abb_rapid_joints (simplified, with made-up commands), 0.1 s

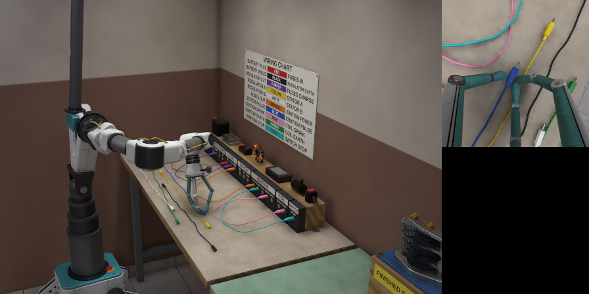R joints 123 81 -124 119 -106 96 41, 392 -457 12, -4 -36 -93, -100 9 0, 14, tips 0 -26 199, 7 4 199, -5 4 198. Torso joints 265. Base. Camera -430 -2183 997, 44 83 -34, 88 -47 0
MoveAbsJ [123.3,81.3,-123.8,118.5,-106.1,96.2,41.4], v10, fine, tool0;
g_MoveTo 14.3;
Set_thumb [0.0,-26.2,199.2];
Set_index [7.0,4.3,199.2];
Set_middle [-5.1,3.6,198.1];
Set_torso [264.8];
Set_base [0.0,0.0,0.0];

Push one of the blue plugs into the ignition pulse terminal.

MoveAbsJ [123.1,81.4,-123.9,118.4,-106.3,95.8,41.3], v20, fine, tool0;
g_MoveTo 16.5;
Set_thumb [0.0,-24.9,199.7];
Set_index [5.1,3.3,199.1];
Set_middle [-7.5,3.3,199.6];
Set_base [0.0,-0.1,0.0];
